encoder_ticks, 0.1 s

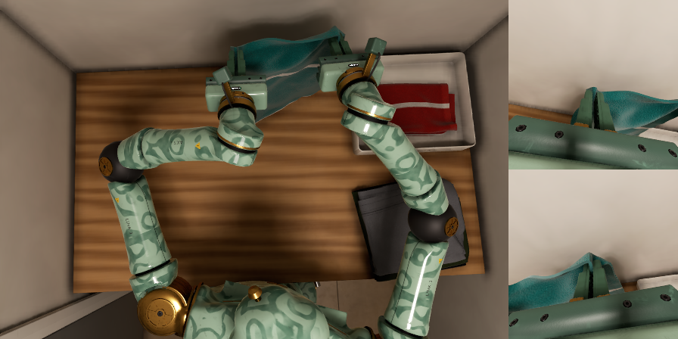R joints 111 5 -57 69 74 -88 -115, 714 38 1264, 81 35 -47, 37 -93 -7, 3. L joints 111 36 -61 107 90 -136 -64, 630 222 1260, 87 26 -42, 29 -96 0, 6. Torso joints 261. Base. Camera 318 103 2025, 13 4 -99, 25 -97 0
3310,2100,1394,2829,2889,1052,741,3,3315,2453,1355,3269,3073,502,1314,6,261,0,0,2048

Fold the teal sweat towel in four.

3334,2074,1409,2778,2881,1099,684,0,3354,2472,1358,3277,3109,476,1330,7,263,0,0,2048
